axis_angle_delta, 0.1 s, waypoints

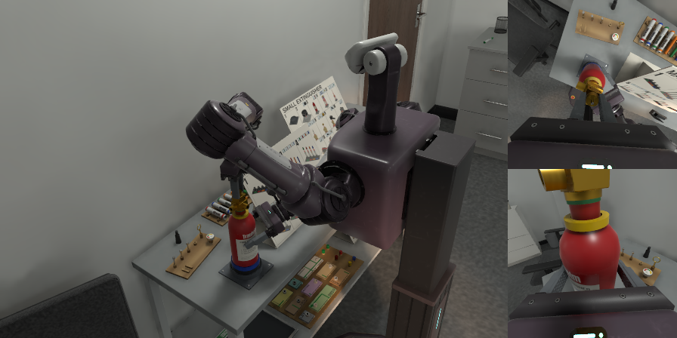R 400 151 150, 47 81 -34, 87 -50 0, 88. L 401 152 317, 1 0 -100, 35 -94 1, 23. Base. Camera -350 924 1084, 56 -63 -54, -77 -63 -7

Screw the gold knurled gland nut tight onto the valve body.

right position: 0.0 0.0 0.0; rotation: -0.77 0.63 -0.08 0.5; gripper: 11.0
left position: 0.0 0.0 -0.1; rotation: -0.04 -0.32 0.95 0.8; gripper: 3.6
base: 0.0 0.0 0.0
